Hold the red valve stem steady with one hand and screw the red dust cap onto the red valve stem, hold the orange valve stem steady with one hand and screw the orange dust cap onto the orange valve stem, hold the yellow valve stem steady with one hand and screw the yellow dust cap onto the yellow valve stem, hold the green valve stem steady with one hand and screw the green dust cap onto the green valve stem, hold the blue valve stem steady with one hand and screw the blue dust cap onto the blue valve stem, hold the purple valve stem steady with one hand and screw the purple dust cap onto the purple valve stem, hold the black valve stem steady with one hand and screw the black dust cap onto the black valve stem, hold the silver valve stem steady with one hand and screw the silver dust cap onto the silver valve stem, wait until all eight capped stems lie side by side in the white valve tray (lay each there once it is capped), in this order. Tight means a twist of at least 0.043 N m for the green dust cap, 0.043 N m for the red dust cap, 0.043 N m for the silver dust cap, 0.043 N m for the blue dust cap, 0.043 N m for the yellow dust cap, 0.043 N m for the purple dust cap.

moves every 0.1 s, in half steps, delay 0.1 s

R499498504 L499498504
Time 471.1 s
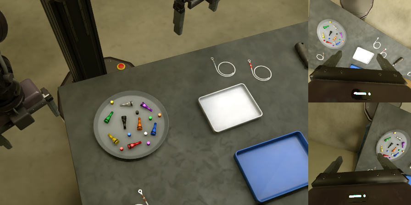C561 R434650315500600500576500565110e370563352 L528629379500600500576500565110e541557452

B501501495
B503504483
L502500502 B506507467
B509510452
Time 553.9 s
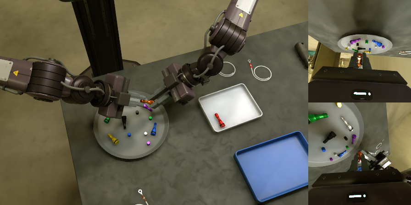C561 R495682351569568524537438569009e375630354 L501689353427564476532500405015e580623437

R498500502581578526500
R498500502575574525514
R498498502544546516508
R500498502515514505500
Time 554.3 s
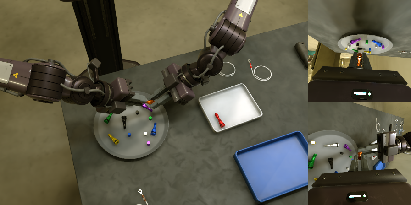C561 R495682351569568524569428506009e375635355 L500690353427564476532500405015e580623437

hold
hold
R498498502498500500500
R498498502492496499500
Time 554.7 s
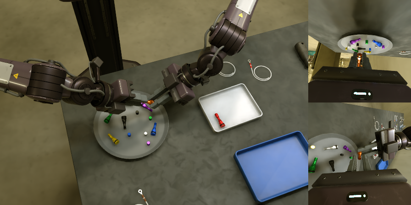C561 R495682351569568525570428504017e375635355 L500690353427564476532500405015e580623437

R498500502466466488500
R500500502435436476500e500478490
R500498500422424472500
R498498502420422472500
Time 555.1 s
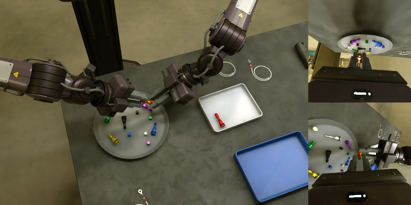C561 R495682351569568524546433558017e375631354 L500690353427564476532500405015e580623437

R498498502419420474500
R498498502419420474500
R498498502420422472500e502472490
R498498502420422472500
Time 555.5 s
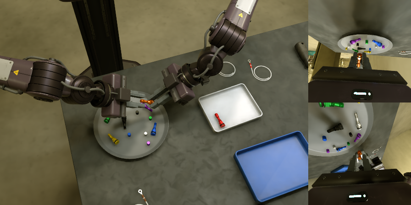C561 R495682351569568524485481597017e374625352 L501690353427564476532500405015e580623437

R498498502420422472500
R500500502419422474500
R500500502419422474500
R500498502422420472500e506472491
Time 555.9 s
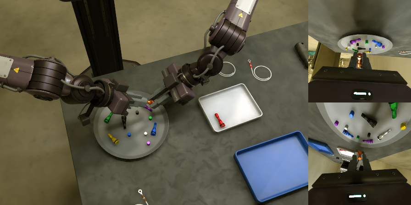C561 R495682351569568524435543563017e375621351 L500690353427564476532500405015e580622437

R498498502420420472500
R498498502420422472500
R497500504420422472500
R498498502420422472500
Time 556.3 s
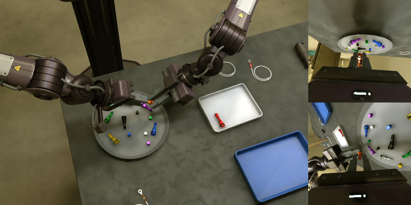C561 R495682351569568525435573481017e375615349 L500690353427564476532500405015e580623437

R498498502419422474500e507470493
R500498502419420474500
R500498502420420472500
R498500502422422472500
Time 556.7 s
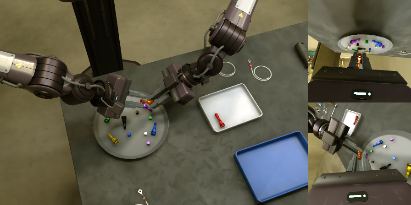C561 R495682351569568525483548414017e376609348 L501690353427564476532500405015e580623437

R498498502420422472500e511470494
R498498502420422472500
R498498502420422472500
R500498502425426475483
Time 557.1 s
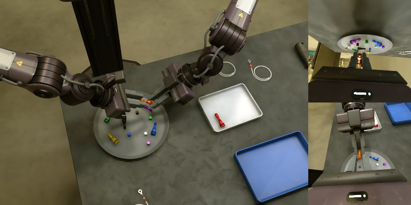C561 R495682351569568524544487411017e378602347 L500690353427564476532500405015e580623437

R500498500454454484500
hold
hold
hold
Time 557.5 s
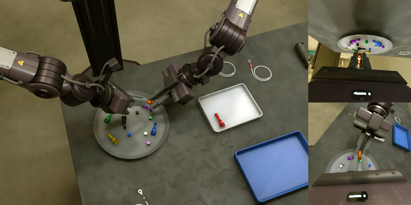C561 R495682351569568524559467426009e379601347 L501690353427564476532500405015e580623437

hold
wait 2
R498500502534534512500
R498500502569568524500
R498500502578578528500e496524499
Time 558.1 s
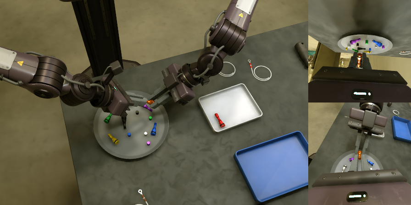C561 R495682351569568524539494408009e378604347 L501690353427564476532500405015e580623437

R498500502578578528500
R500498502579578526500
R500498502581578526500
R500498502580580528500
